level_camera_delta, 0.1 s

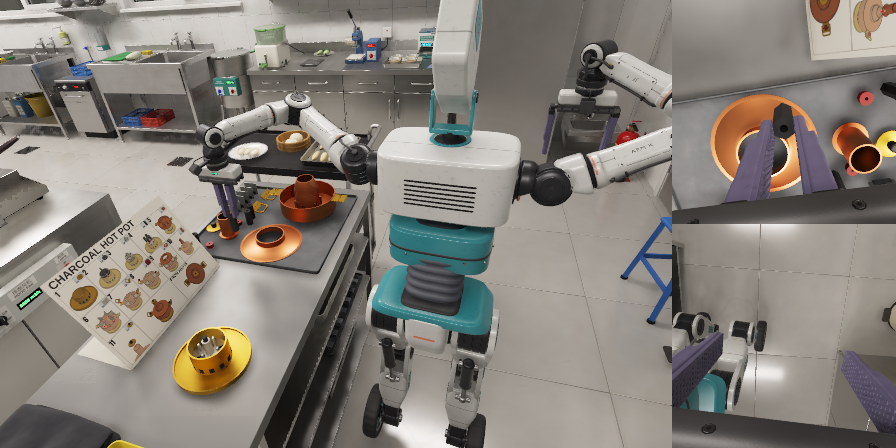R 626 530 1048, 0 100 0, 93 0 -37, 128. L -390 666 1067, 0 100 0, -95 0 32, 22. Base. Camera 859, -5 57 82, 100 8 0

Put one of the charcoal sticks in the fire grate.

R500500500500500500500 L500500500500500500479 B500500563
